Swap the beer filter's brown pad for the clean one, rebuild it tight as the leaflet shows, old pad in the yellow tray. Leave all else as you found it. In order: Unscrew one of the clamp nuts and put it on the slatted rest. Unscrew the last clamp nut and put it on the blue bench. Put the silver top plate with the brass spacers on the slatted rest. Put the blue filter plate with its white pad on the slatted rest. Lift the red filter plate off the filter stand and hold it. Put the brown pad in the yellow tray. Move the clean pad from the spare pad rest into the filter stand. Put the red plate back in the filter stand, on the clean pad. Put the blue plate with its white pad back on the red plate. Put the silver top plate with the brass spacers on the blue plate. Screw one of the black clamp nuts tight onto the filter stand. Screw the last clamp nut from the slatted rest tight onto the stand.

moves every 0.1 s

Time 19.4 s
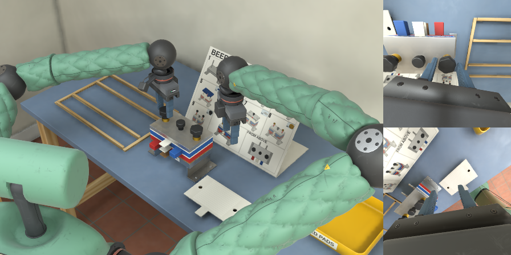C539 R524731522500600500528500404052e581651411 L475744570500600500445500584047e351713569

hold
hold
L499499499500500499482
hold
L498499499
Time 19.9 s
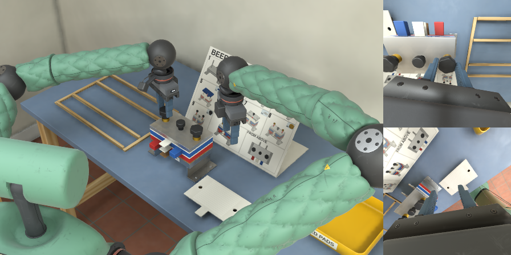C539 R524731522500600500528500404052e581651411 L475745570500600500445500584040e351713569

hold
L498499499500491500500
L498498499500471500500e503496500
L498498499500454500500
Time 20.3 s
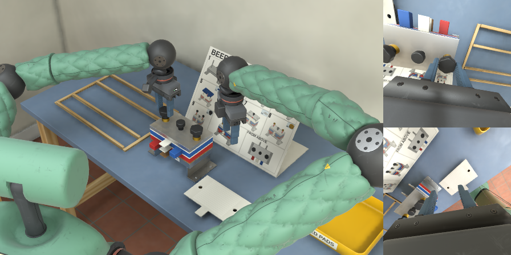C539 R525731522500600500528500404052e581651411 L475745570500600500424500566040e351712569

L498498499500446500500e502493499
L498498499500445500500
L498498499500444500500e502493499
L498498499500444500500
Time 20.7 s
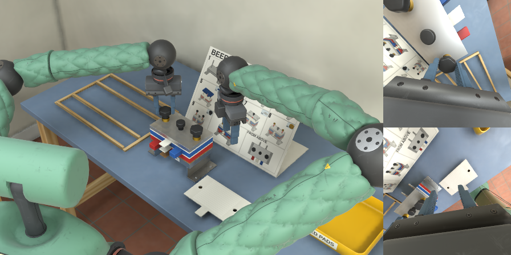C539 R525731522500600500528500404052e581651411 L475745570500600500400500492040e350708568

L498498499500445500500e503493499
L498499499500444500500
L498499499500445500500e502490498
L498499499500444500500
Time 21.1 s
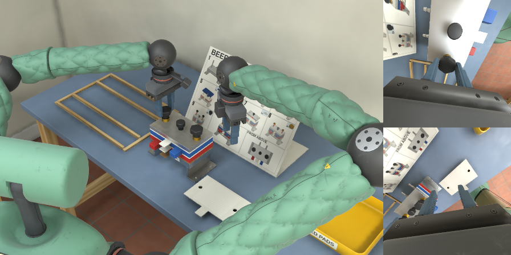C539 R524731522500600500528500404052e581651411 L475744570500600500437500422040e350704567

L498499499500444500500
L498499499500445500500e501491498
L498499499500444500500
L498499499500444500500
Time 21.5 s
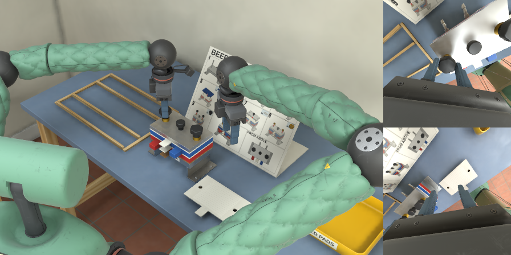C539 R524731522500600500528500404052e581651411 L475744570500600500513500401040e349698566

L498499499500445500500e503491498
L498499499500445500500
L498499499500445500500e503489497
L498498499500445500500
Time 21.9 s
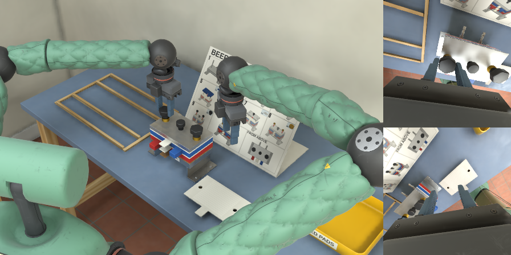C539 R524731522500600500528500404052e581651411 L475744570500600500574500432040e349693565

L498499499500444500500
L498499499500445500500e504489497
L498499499500445500500
L498499499500445500500e504487496
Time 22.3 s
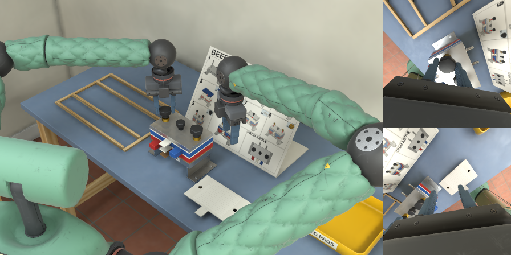C539 R524731522500600500528500404052e581651411 L475744570500600500599500516040e349687563

L498499499500444500500
L498499499500444500500e505486495
L498499499500445500500
L498499499500454500500
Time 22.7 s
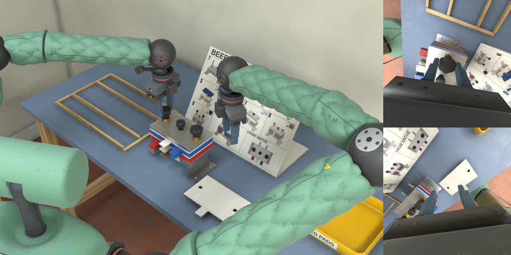C539 R525731522500600500528500404052e581651411 L475744570500600500557500582040e349680560

L498499499500473500500
hold
hold
L498499499500500500510
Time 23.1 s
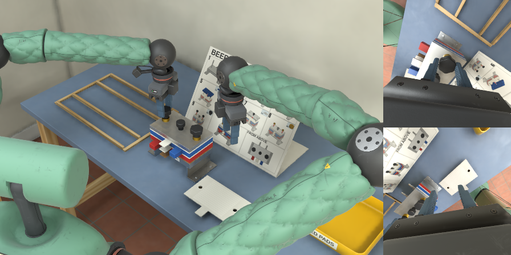C539 R525731522500600500528500404052e581651411 L475744570500600500545500589040e349679559

L498499499500500500507
hold
hold
L499498499500502500500
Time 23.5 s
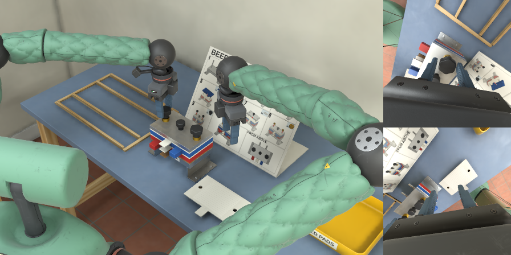C539 R524731522500600500529500404052e581651411 L475744570500600500545500589047e349679559

L500498499500518500500e506506503
L500499499500539500500
L499499499500551500500e504519508
L498499500500554500500
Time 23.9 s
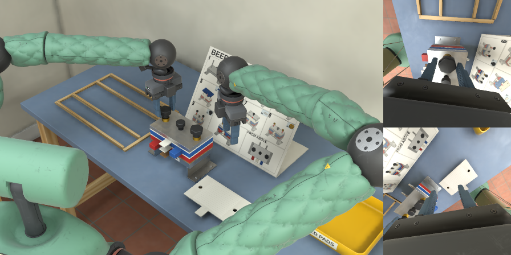C539 R525731522500600500528500404052e581651411 L475744570500600500581500559047e349682561

L498498500500554500500e503519507
L499499499500554500500
L499499499500554500500e504519507
L499499499500555500500
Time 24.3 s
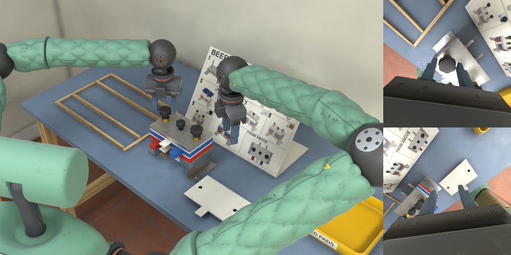C539 R525731522500600500528500404052e581651411 L475744570500600500596500472047e349689563

L498498499500555500500e505518506
L498499499500554500500
L499499499500554500500e504517505
L499499500500555500500
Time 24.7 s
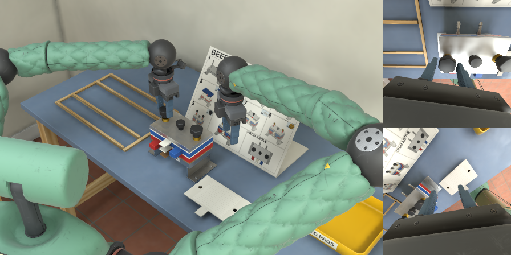C539 R524731522500600500528500404052e581651411 L475744570500600500555500417047e349696565

L499498500500554500500e505514504
L499499499500554500500
L499498499500554500500e505515504
L499499499500556500500
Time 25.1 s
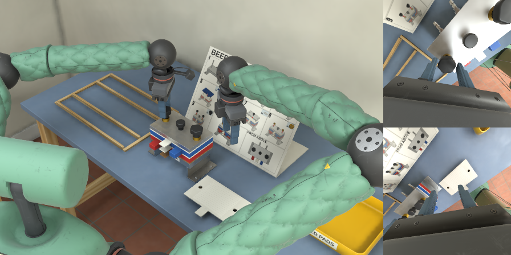C539 R525731522500600500528500404052e581651411 L475744570500600500469500405047e350701567

L499499500500554500500e504513503
L499499499500554500500
L498498499500554500500e504513503
L498499499500554500500
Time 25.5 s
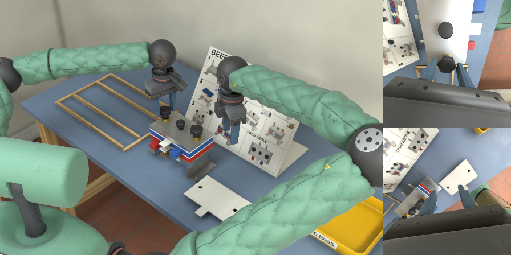C539 R525731522500600500528500404052e581651411 L475744570500600500410500456047e350705568

L499499500500555499500e505513503
L499499499500555500500
L499498499500553500500e505511502
L499499499500554500500
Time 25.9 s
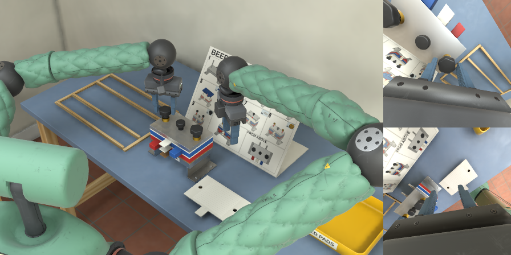C539 R525731522500600500528500404052e581651411 L475744570500600500406500534047e351709568

L499499499500556500500e504512502
L499499499500554500500
L499498499500537499500
L499499500500515499500
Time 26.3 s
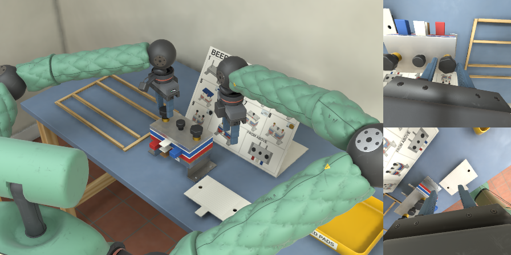C539 R525731522500600500528500404052e581651411 L475744570500600500444500583047e351713569

hold
L498498499500500500500
L498498499500500500482
hold
L499499499
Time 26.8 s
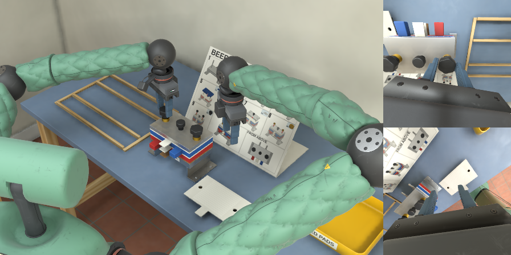C539 R525731522500600500528500404052e581651411 L475744570500600500445500584042e351713569

hold
L499499499500498500500
L499499499500482500500e503498500
L499499499500461500500
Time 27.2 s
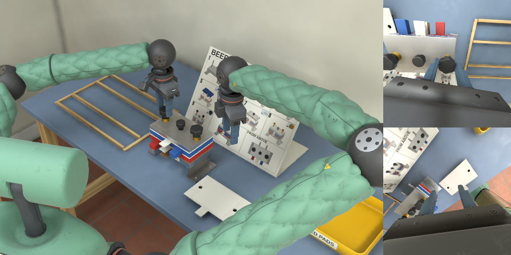C539 R524731522500600500528500404052e581651411 L475744570500600500437500577040e351712569

L499499500500448500500e502493499
L499499500500446500500
L499499500500445500500e502494499
L498499500500446500500
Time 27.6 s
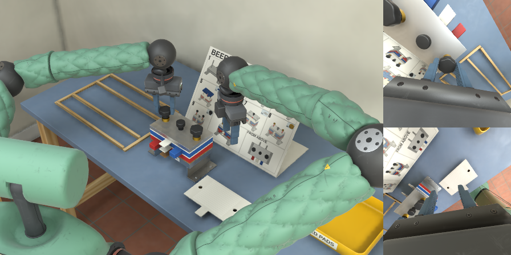C539 R525731522500600500528500404052e581651411 L475744570500600500401500512040e351709568

L498499500500444500500e502493499
L498499500500445500500
L498499500500445500500e503493499
L498499500500445500500
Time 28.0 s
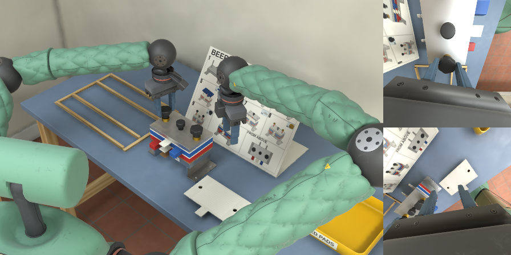C539 R525731522500600500528500404052e581651411 L475744570500600500424500435040e350705567

L498499500500446500500e502491498
L497499499500445500500
L497499499500444500500e502491498
L497499499500445500500
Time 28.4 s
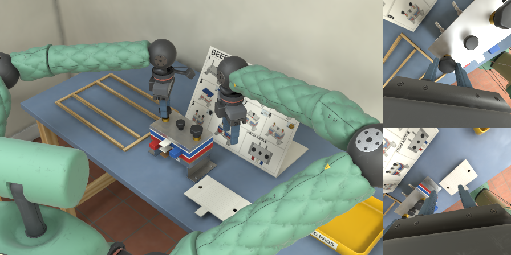C539 R525731522500600500528500404052e581651411 L476744570500600500483500401040e349700566

L497499499500446500500e503491498
L497499499500446500500
L497499499500444500500e503489497
L497499498500445500500
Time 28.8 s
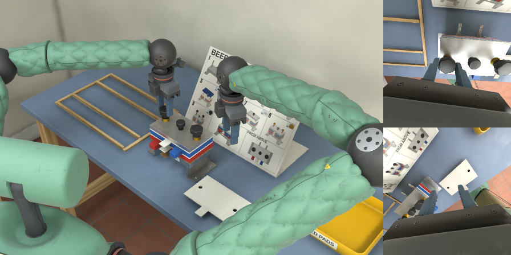C539 R525731522500600500528500404052e581651411 L475744570500600500560500420040e349694565

L498499498500446500500e504489497
L498499498500445500500
L498499498500446500500e504489497
L498499498500446500500
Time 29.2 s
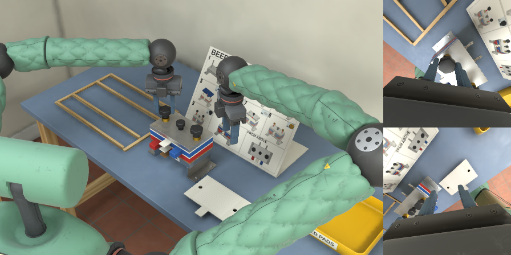C539 R524731522500600500528500404052e581651411 L475744570500600500600500497040e349688563

L498499498500446500500e504488496
L498499498500445500500
L498499498500445500500e505486495
L499499498500447500500
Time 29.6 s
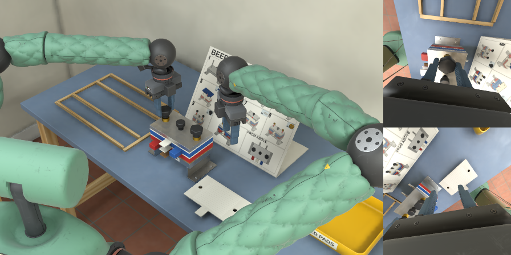C539 R524731522500600500528500404052e581651411 L475744570500600500572500570040e349681560

L499499498500463500500
L499499498500484500500
hold
hold
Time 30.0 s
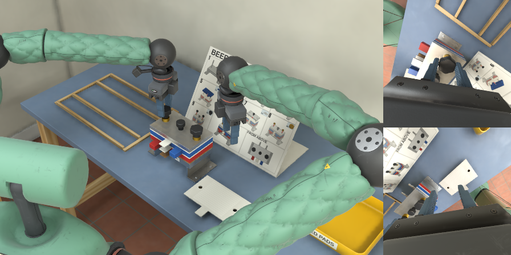C539 R525731522500600500528500404052e581651411 L475744570500600500544500590040e349679559

L499499498500501500510
L499499498500501500507
hold
hold
